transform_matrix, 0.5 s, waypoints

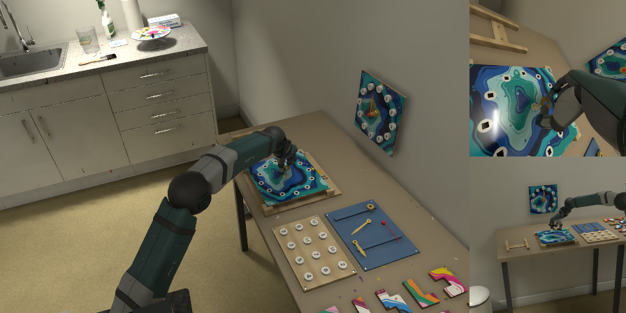R 466 -603 58, 0 0 -100, 58 -81 0, 11, tips 17 27 106, 18 63 107, 6 44 69. Base. Camera -409 -187 872, 77 -20 -61, -32 -94 -9
matrix: 0.812 0.584 -0.003 0.466 0.584 -0.812 0.003 -0.603 -0.001 -0.004 -1.000 0.058; gripper: 0.011; thumb: 0.017 0.027 0.106; index: 0.018 0.063 0.107; middle: 0.006 0.044 0.069
base: 0.000 0.000 0.000

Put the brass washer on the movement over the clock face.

matrix: 0.806 0.592 -0.003 0.468 0.592 -0.806 -0.004 -0.600 -0.004 0.002 -1.000 0.046; gripper: 0.009; thumb: 0.017 0.028 0.106; index: 0.018 0.061 0.106
